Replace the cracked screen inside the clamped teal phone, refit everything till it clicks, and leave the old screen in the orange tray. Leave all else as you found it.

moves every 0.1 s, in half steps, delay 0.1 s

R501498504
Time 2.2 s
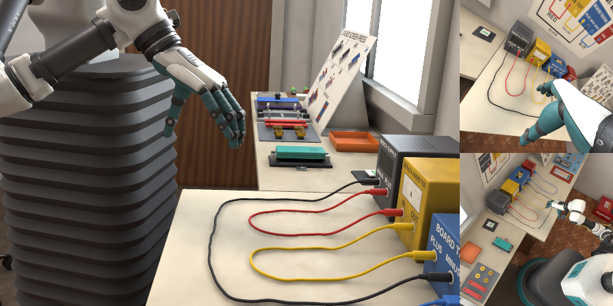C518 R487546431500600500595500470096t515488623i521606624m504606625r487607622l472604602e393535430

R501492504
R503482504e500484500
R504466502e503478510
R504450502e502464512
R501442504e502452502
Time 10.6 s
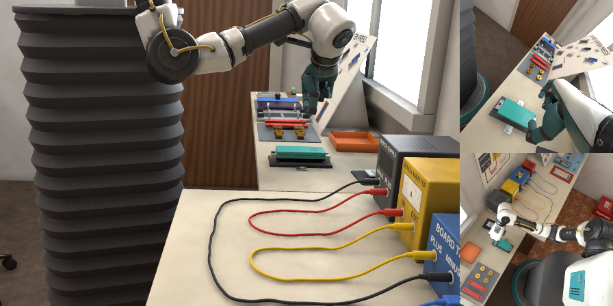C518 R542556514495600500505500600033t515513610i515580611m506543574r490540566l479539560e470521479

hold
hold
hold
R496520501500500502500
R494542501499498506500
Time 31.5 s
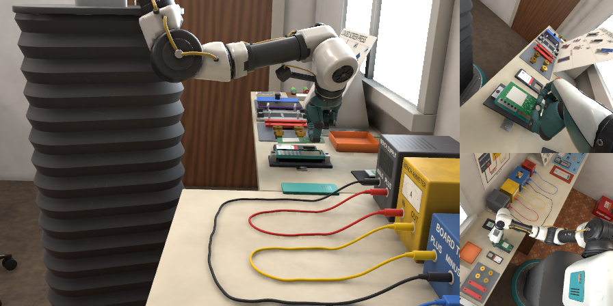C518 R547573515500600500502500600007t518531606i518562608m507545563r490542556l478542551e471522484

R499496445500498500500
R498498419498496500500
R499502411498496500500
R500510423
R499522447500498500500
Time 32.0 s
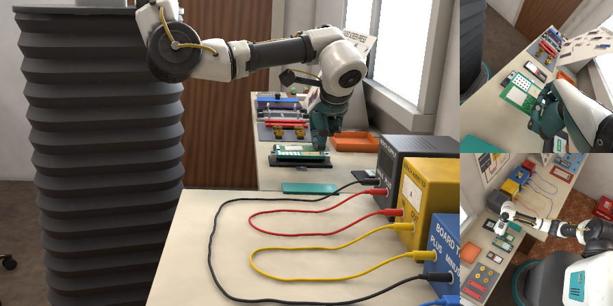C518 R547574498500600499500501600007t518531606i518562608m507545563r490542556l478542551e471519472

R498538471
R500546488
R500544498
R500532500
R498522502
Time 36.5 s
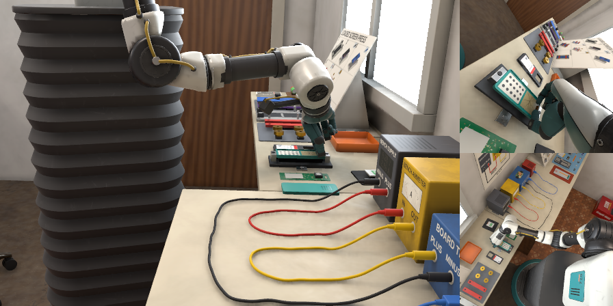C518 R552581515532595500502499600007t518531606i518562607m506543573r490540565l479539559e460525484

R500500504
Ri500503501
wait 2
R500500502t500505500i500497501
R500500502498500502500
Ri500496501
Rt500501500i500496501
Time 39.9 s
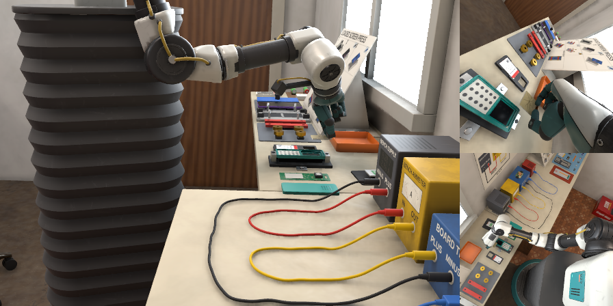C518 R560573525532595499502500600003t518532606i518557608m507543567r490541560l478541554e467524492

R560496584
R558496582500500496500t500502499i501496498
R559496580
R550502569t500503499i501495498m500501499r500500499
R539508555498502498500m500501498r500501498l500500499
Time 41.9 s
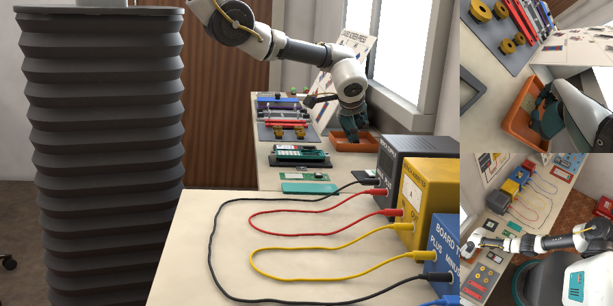C518 R581585552535594500502499600003t518533607i519557608m507544568r490541560l479541554e496506516

hold
R498498502
Ri500497499l500500501
Rt500501500i500499500l500500501
Rt500499500i500501500l500500499
R498496502t500496501i500503500l500500499
Rt500494501i500506500
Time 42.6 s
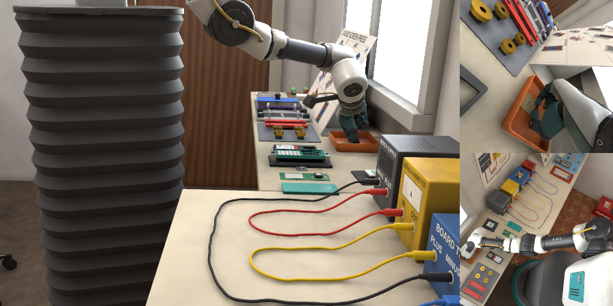C518 R581585552535594500502499600004t518532607i519558608m507544568r490541560l478541554e496506516

Rt499485500i498518500m500499503r500500502l500500502
Rt498485500m500499505l500500503
Rt497487499
Rt499496499m500500503r500500502
Rt500501499i499501500m500500502r500500502l500500502
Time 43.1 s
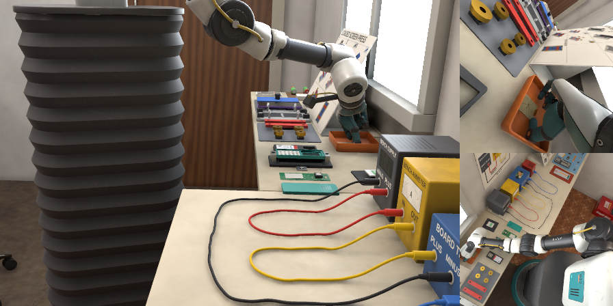C518 R581585552534594500502499600028t515516607i517575608m507543572r490541562l478541556e496506516

Rr500500502
R498496500t501501499i499502500r500500502
R498492500t501501500i500501500l501499501
R498478500
R498464500r500499501
R497452490l501499501
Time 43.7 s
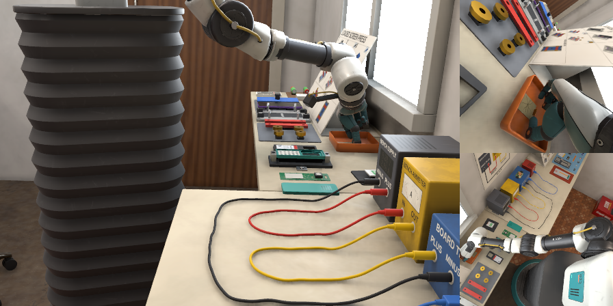C518 R581584552534594500502500600027t516518606i516576608m507543574r490541565l478540559e495507515

R498452471500498500500r500499501
R500466436
R502482405500496500500
R502494387
R503496383500496500500
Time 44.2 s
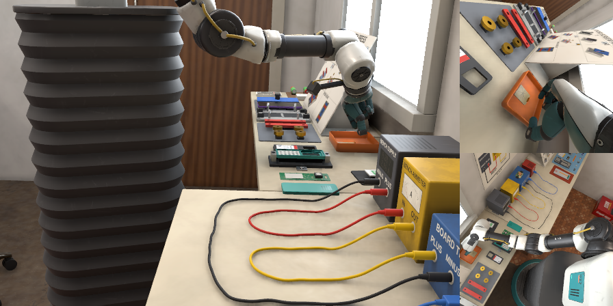C518 R581575540535594500501500600027t516518606i516576608m507543574r490540566l479539560e490512507

R502496387500496500500
R502496387498496502500
R502496385498496500500
R502496387500496500500
R501500399
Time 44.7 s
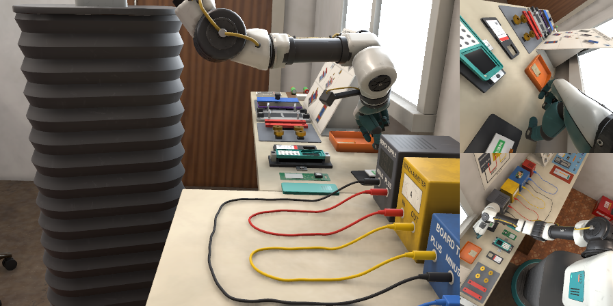C518 R582575510535594501497500600027t516518606i516576608m507543574r490540566l479539560e492512487

R500502419500498500500
R498510451
R499514480
R496510498
hold
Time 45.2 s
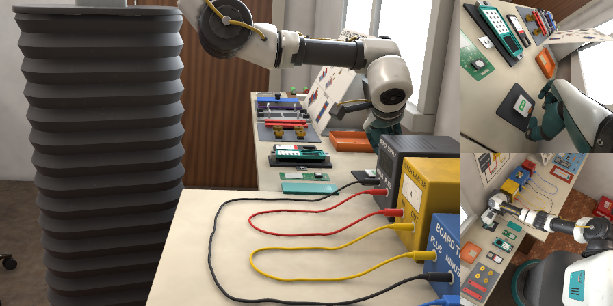C518 R582577492535594502495500600027t516518606i516576608m507543574r490540566l479539560e495508477

R498496502
hold
hold
R498516502500498500500
R498534502
R498534502500498502500
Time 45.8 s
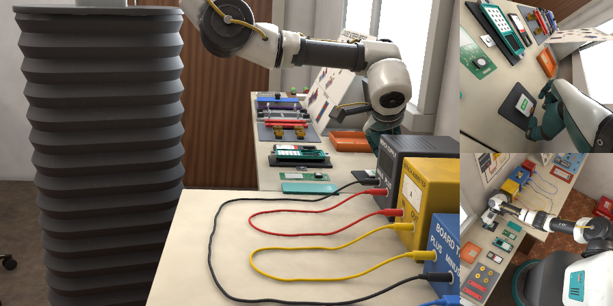C518 R582579492534594502495500600027t516518606i516576608m507543574r490540566l479539560e496507478

R498520502
hold
hold
hold
hold
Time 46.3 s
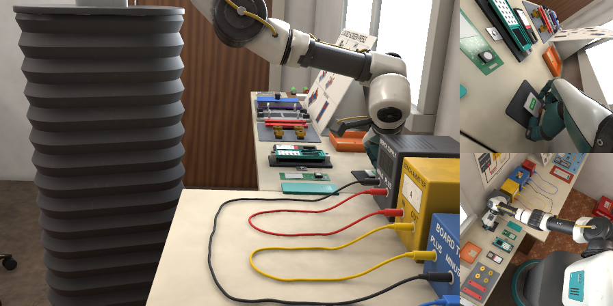C518 R582585492534594502494500600027t516518606i516576608m507543574r490540566l479539560e501503481

hold
R498496502
Rt500505500i500495500
R496496501498500498500
R494496503i500495500
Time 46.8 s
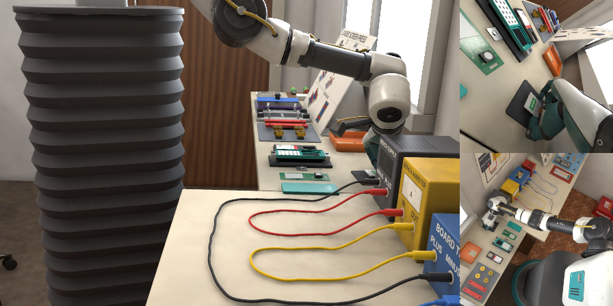C518 R582585492534594502494500600024t517520607i516574608m507543574r490540566l479539560e501503481

R494496503500500498500i500495500
Ri500495500
Rt500496500i500499500
Rt500499499i500498498m500500499r500500499l500500499
Rt500502499i500498498m500500497r500500497l500500497
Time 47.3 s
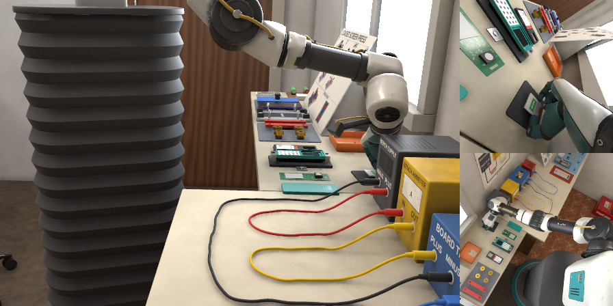C518 R582585493535594502494500600021t516521607i517569608m507543574r490540566l479539560e499505481

Rt501504499i501496498l501500497
Rm500500497r500500497
Rt500503499i501495499m500500497r500500497l501501497
Rm500500497
Rm500500497r500500497
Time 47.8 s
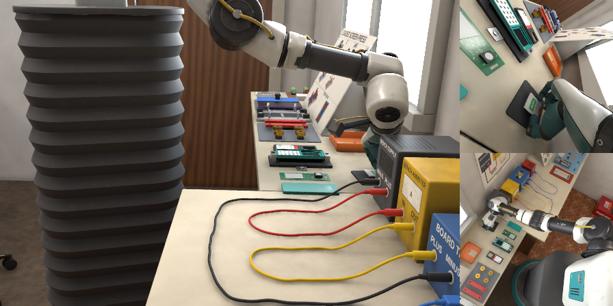C518 R582585492535594502494500600019t517522606i517569607m507543569r490540562l479539556e499505481

Ri500495499m500500497r500501497l500500498
R498496502
R498488502
R498476502m500501498r500501499l500501499
R494462501
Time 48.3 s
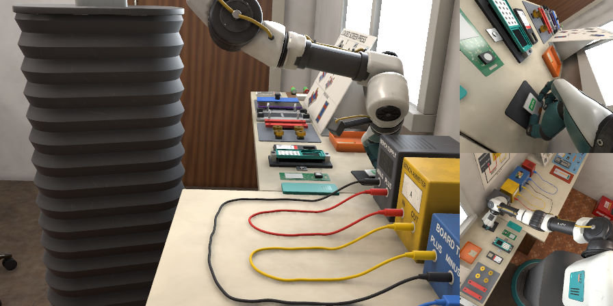C518 R582584493535594502494500600019t517523607i517569608m507543566r490541558l479540553e499505480

R487452506t500500499i501496498m500501499r499501500
R467458522502502502500t499500499m500500502l500500501
R443472539505502505500r500500502
R423488553507504505500m500500503l500500502
R414494558507504505500
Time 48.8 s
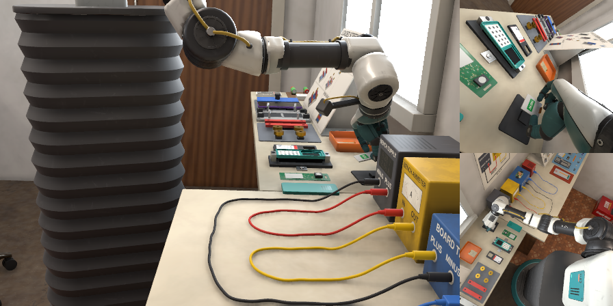C518 R574576498533594503495498600020t516522606i517569607m507544566r490541559l478540553e487513476

R412498561507504507500t500502499
R414498560507504507500i500496499m500500499r500500499l501500499
R425500553507504507500t500503499i500495499m500500498r500501498
R438500543505504505500t500502499i501496499
R460504527504502502500t500501500i501496499m500499500r499500500
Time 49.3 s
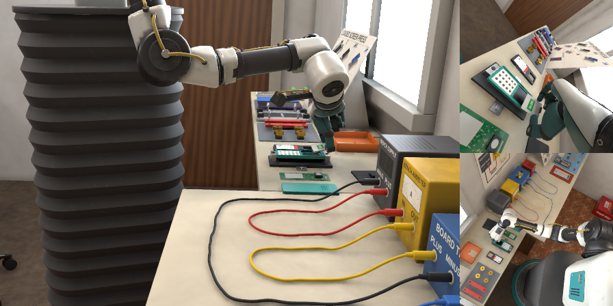C518 R553576512528596508500492600019t517522607i517569608m507544566r490542559l479541553e466522477

R480508516502500502500l500500501
R493506505t499501499m500500502r500499502
hold
hold
R498498502
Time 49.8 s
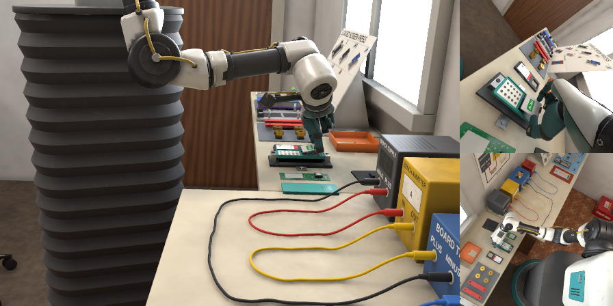C518 R549577515527596509500491600019t516522607i517569608m507544568r490541560l478541554e461524478

hold
R500500504502502500500
R501504504502504502500
R501508504500504504500
R502508502
R500508502500502500500
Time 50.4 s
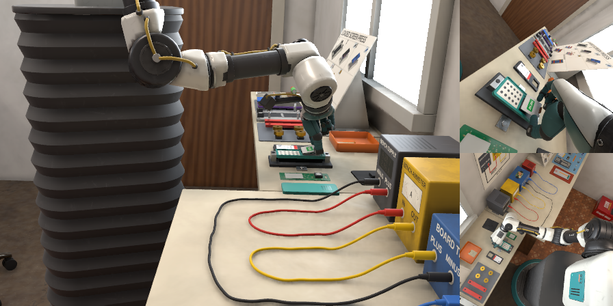C518 R549579515526596509502490600019t516522607i517569608m507544568r490541560l478541554e462524479

R498504500
R494500497
R494498497
R496498500496500501500
R498500502491500505500
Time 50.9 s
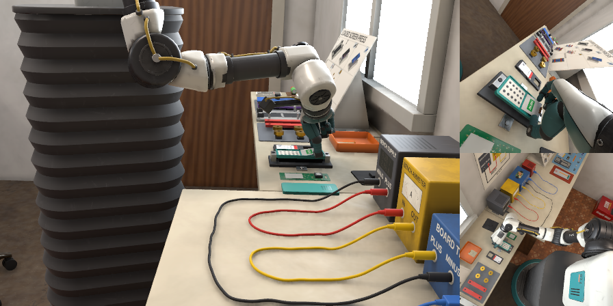C518 R549580515526596509503490599019t516522607i517569608m507544568r490541560l478541554e461524479

R500500504489502507500
R500500504487502506500
R500500504491502505500
hold
hold
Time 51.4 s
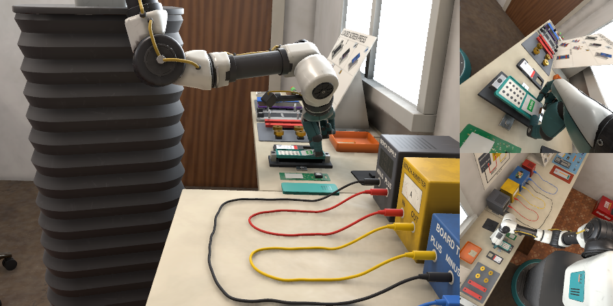C518 R549581515521598501504498600019t516522607i518568608m507544568r490541560l478541554e463524483

R498498500498500500500t501501499i500498499
Rt500501500i500499500
Rt500499500i500501500
Rt499496500i500503500
Rt499495500i500504500
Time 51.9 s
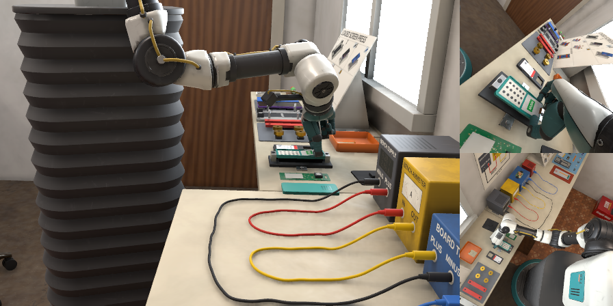C518 R549581515521598500505499600020t516522607i517569608m507544568r490541560l478541554e463524484

R500498502t500498500
Ri500503500
Rt500501500
hold
R500490502i500502501
R500482502i499502501
R500480502m500500502r500500502l500500501
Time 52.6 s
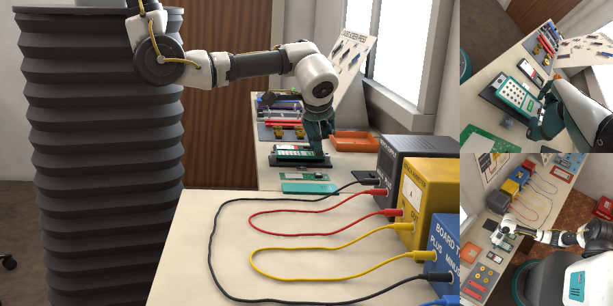C518 R549580515521598500505499600025t515519607i517573607m507544568r490541560l478541554e463524484

R498484502m500499504r500499503l500499503
R498488502t501500500m500499505r500499504l501498503
Rl501499503
Rm500500502r500500502l500500502
Rr500500502
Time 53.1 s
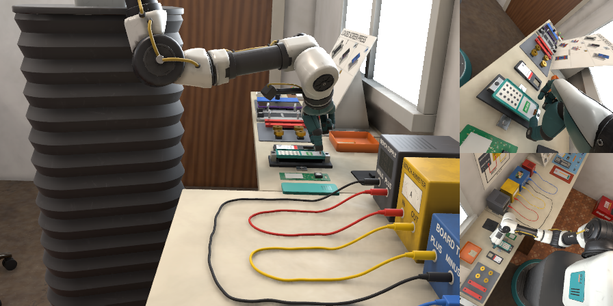C518 R549577515521598500505499600025t516519607i517574608m507543573r490540565l479539558e462524483

Rm500500501l500500501
R500498500
R500496498t501505500i501495500
R499490480501500506500
R496484455500498512500i500495500
R495488425499498520500i500497500
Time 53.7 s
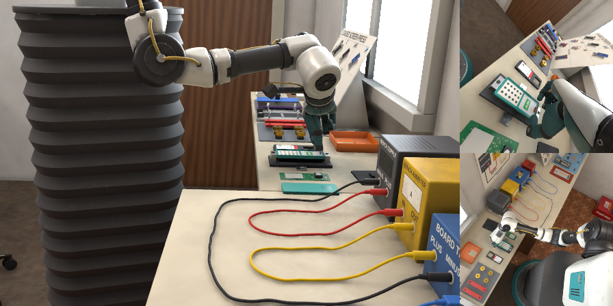C518 R549576512518598500504499600019t517523607i517570608m507543574r490540566l479539559e463524481

R493496408499496526500
R493506414499498524500t500502500
R495514441500498518500t499500499i500498499
R496520471t500502498i501496498m500500497r500500497l500500498
R497520490t500500499i500499499m499500500r499500500l500500501
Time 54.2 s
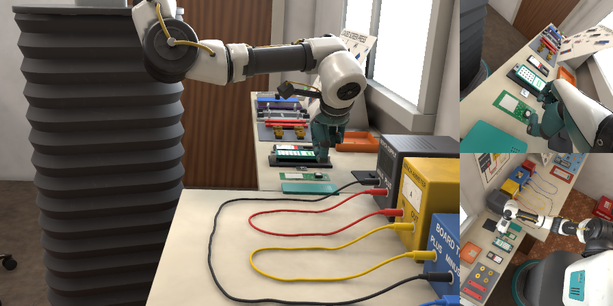C518 R546578493500600500502500600015t517525606i517567607m507543574r490540566l479539559e470518467

R496514500500500500500t500503499i500498499m500500499r500500499l500500499
R498504502t500501501i499502501m500500502r500500502l500500501
hold
hold
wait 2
R500516502
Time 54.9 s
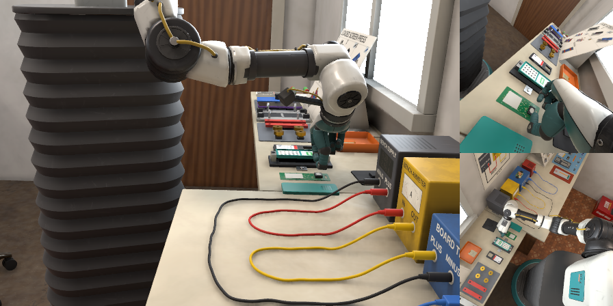C518 R546581492500600500502500600014t517527606i517567607m506543574r490540566l478539559e471517467

R500532502
R500534502
R500520502
R498508502
hold
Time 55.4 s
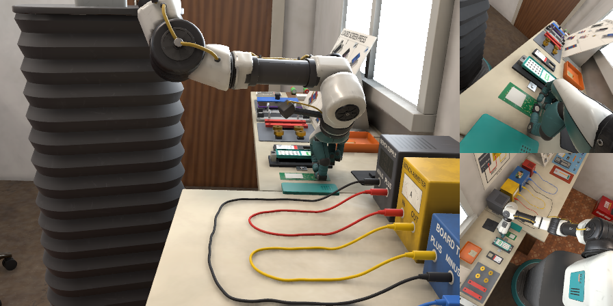C518 R546587492500600500502500600014t517527606i517567607m506543574r490540566l478539559e473518470

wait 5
R500496500
hold
hold
hold
R498498502t501505500i501495500
hold
hold
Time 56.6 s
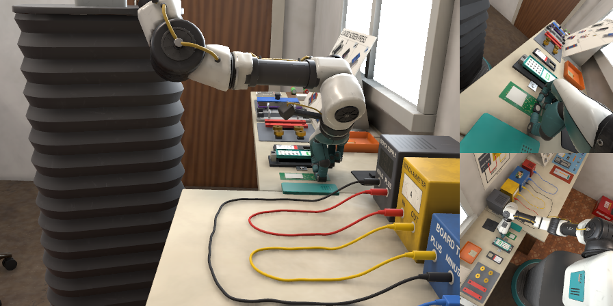C518 R546587492500600500502500600013t517527606i517566608m506543574r490540566l478539559e473518470

R498498502t500502500i500495500
Rt500499499i500498499r500500499
R498498502498502502500t500502498i500496498m500500498r500500498l501500498
Rt500506497i501494497m500500497r500500497
R500498502500500500500m500500497r500500497l501501497
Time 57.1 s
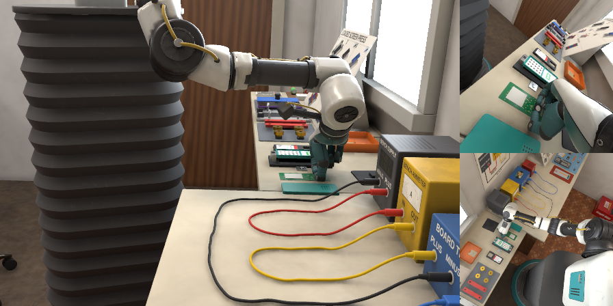C518 R546588492499600500503501600007t517530606i518562607m506543573r490540565l479539558e473518470

Rt501507497i502492497m500500497r500500497
R500496502t501507497m500500497r500500497l501500498
R498488502i501492497m500500497r500500497l500500498
R498478502m500500497r500500497l500500498
R498460502
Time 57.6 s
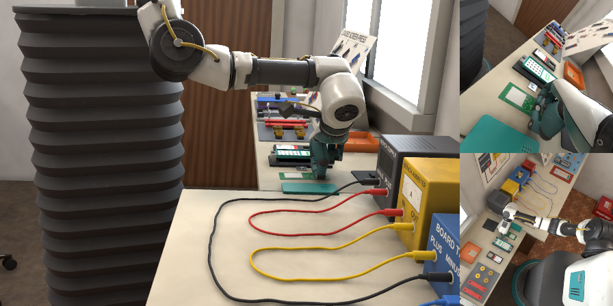C518 R546586492500600500503500600007t518531606i518562608m507543568r490540561l479540555e473518470

R499448506m500500497r500501497l500501498
R500448518
R499458536502500500500m500500497l500501498
R500474564506500501500
R501488585508498501500m500501498r499501499l500501499
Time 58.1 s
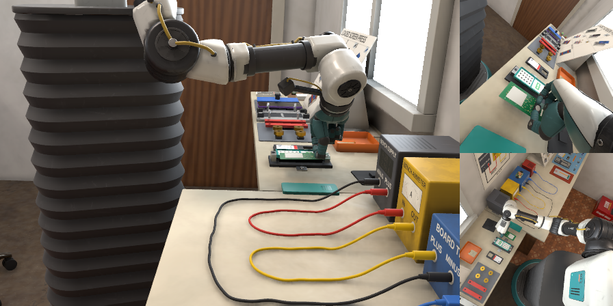C518 R546576497500600501503499600007t518531606i518562608m507543564r490541557l478541552e471518468

R501496589508498501500
R501498573506500499500
R498502546504500499500m500501499r500502499
R497508524
R499506508
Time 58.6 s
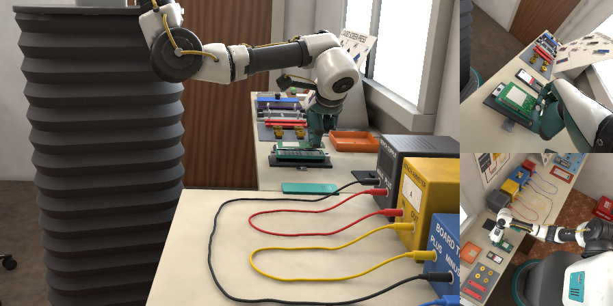C518 R547576515500600506502494600007t518531606i518562608m506545563r490542556l478542551e471521481

hold
hold
hold
R498500502501498494500
R498502502501494490500
R498504502499496490500
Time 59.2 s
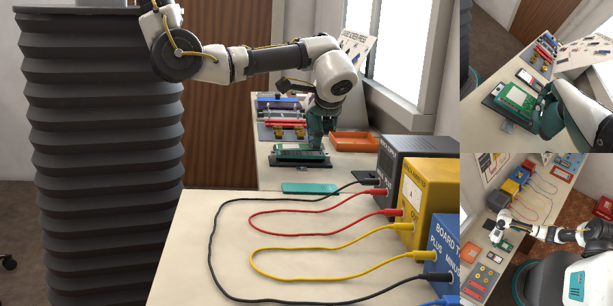C518 R547577515502600507501493600007t518531606i518562608m506545562r490543556l478542551e471522482

R498504502499498494500
R496504501
R496502500
R496500500
R494500497500500502500
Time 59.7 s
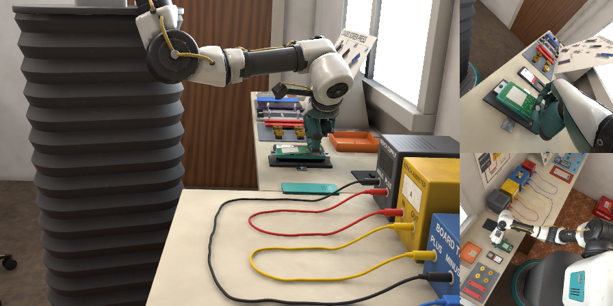C518 R547579515506600506499494600007t518531606i518562608m506545562r490543556l478542551e469522482

R496502500499500506500
R498506500499500512500
R498506502498500514500
R498506502499500512500
R498504500t500507497i502491495
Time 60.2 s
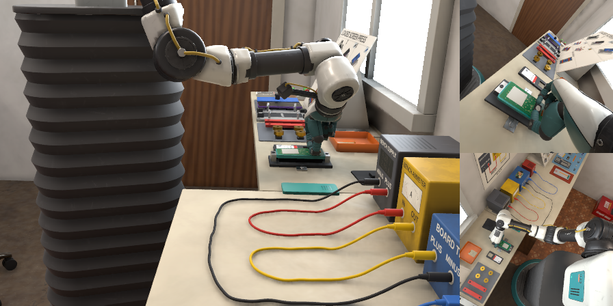C518 R547580515498600506499494600007t518531606i518562608m506545562r490543556l478542551e472521483

R498500498
R498498498496500500500
R498498500494500501500
R500500502492500501500
R500500502492500499500
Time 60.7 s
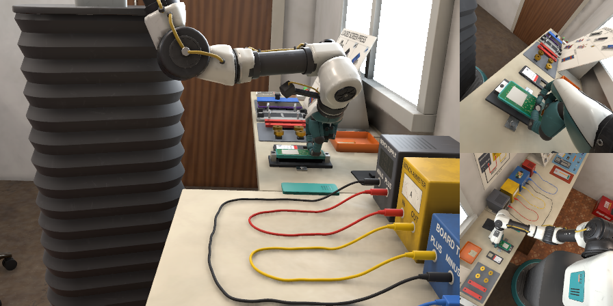C518 R547581514496600503499497600007t518531606i518562608m506545562r490543556l478542551e474521484

hold
R498498502498500500500
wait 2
Rt500505498i501493497
Rt500502499i500498499
R498496500t500499500i500501500
Rt500496501i500503500
Rt500494501i500505500
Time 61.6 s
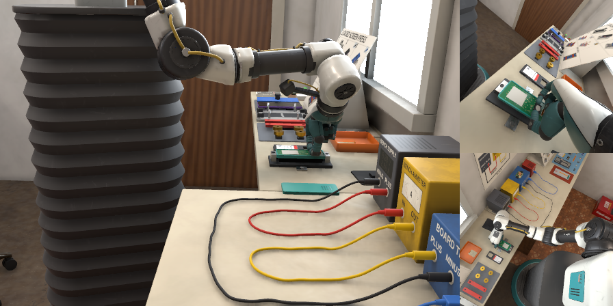C518 R547581514496600500499500600008t518531606i518562608m506545562r490543556l478542551e474521486

R500498502t498486501i498517499m500499505r500498503l501498502
Rt496483502i497516501m500498507r500498506l500499503
Rt496484503i497514502m500499508r500499504l501498506
Rt497488501i498507502m500500506r500500503
Rt500497501i500501501m500500505r500500502l500500503
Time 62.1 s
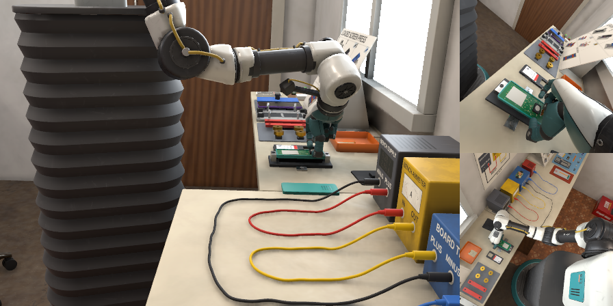C518 R547581514496600500499500600033t515514608i515580609m506543569r490541561l478540554e474521486

Rt501502500i500498500l500500502
Rt502504500r500500502l500500502
R498492502r500500502
R498480502r500500502
R495470507t500501500r500500502
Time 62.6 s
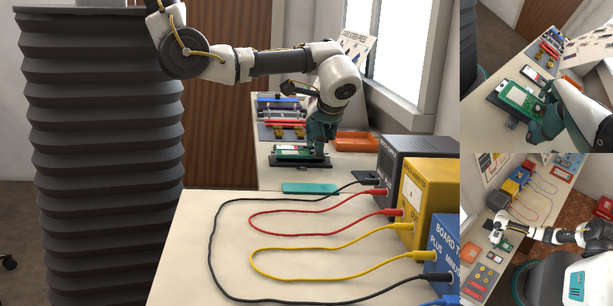C518 R547581514496600500499500600034t515513609i515580610m506543574r490541564l478539559e474521486

R490470533500500502500
R480478562500502504500r500499501
R475486590499502506500r500499501
R469494599499502506500
R473502589501502506500
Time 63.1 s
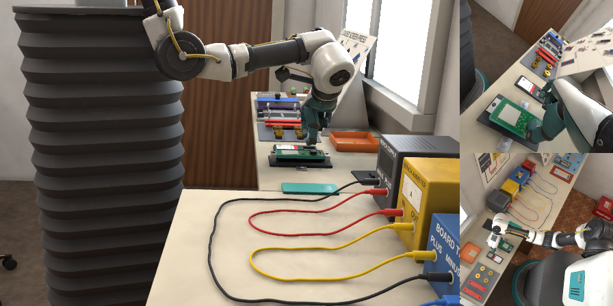C518 R543576525494600500500500600033t515514609i515580610m506543574r490540566l479540559e472523494

R480508566501502504500
R487514539
R494518517
R498512504
R500504502500500500500
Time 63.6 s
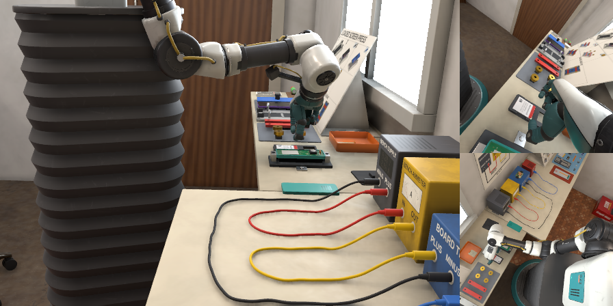C518 R539579540490600500502500600033t515514609i515580610m506543574r490540566l479540559e469523506

hold
hold
R498496502
R498506502500502500500
R500524504498506500500
R500534504498506500500
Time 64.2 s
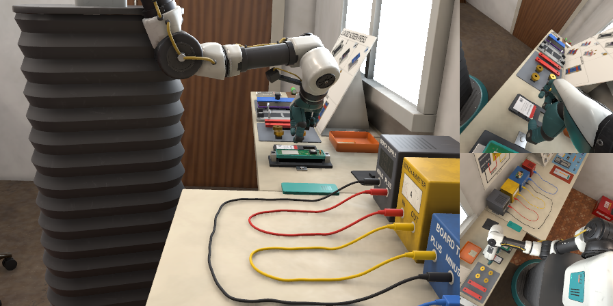C518 R539580540490600501502500600033t515514609i515580610m506543574r490540566l479540559e469523506

R500528504500504500500
R500514502
R498504500
hold
hold
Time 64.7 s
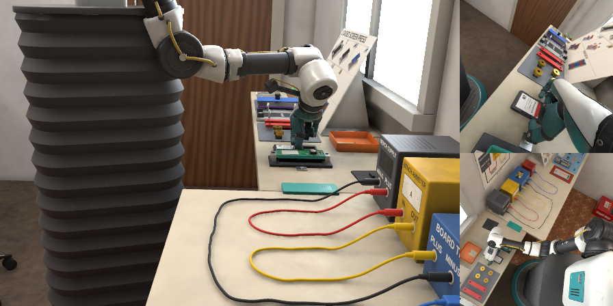C518 R539586540490599501505500600033t515514609i515580610m506543574r490540566l479540559e470523506

hold
R500498502t501504498i501495498
Rt501505498
hold
Rt501503499i501494500
Rt501504499
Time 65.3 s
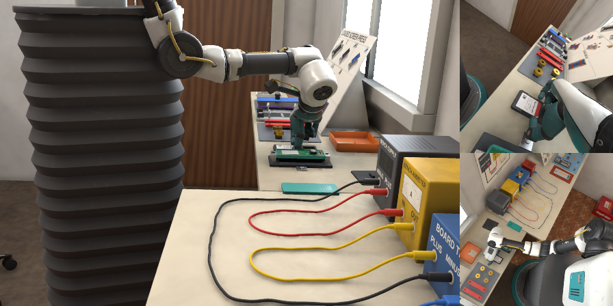C518 R540586540490599501505500600026t516518607i516575608m506543574r490540566l479540559e470523506

Ri501495500
Rt500502499i500498498
Rt500506498i501494497m500500498r500500498l500500498
Rt500510498i501490496m500500497r500500497
R500496502t500510497i502489496m500500497l501500497
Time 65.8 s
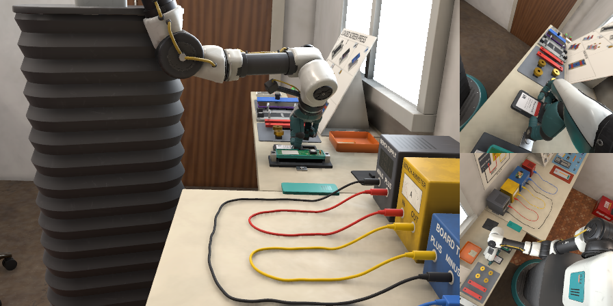C518 R539586540490599501505500600024t517519607i517573608m506543573r490540566l479540559e470523506

R500488502m500500497r500500497
R500476502m500500497r500500497l501501498
R498458502m500500497l500500498
R498442498m500500497r500500497l500500498
R499444480500498500500
